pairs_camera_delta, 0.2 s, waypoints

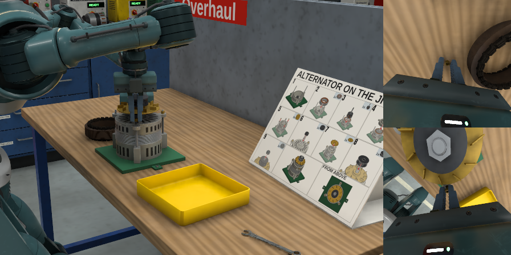R -151 -30 1374, -1 95 31, 99 -4 15, 9. L -183 1 1713, -1 95 31, -100 2 -10, 18. Base. Camera 547, 1 -95 -31

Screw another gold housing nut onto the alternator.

R: position x=+0 y=+3 z=+1 grip=-9 | L: position x=+0 y=+0 z=+0 grip=+1 | base forward=+0 left=+0 turn_left=+0.0
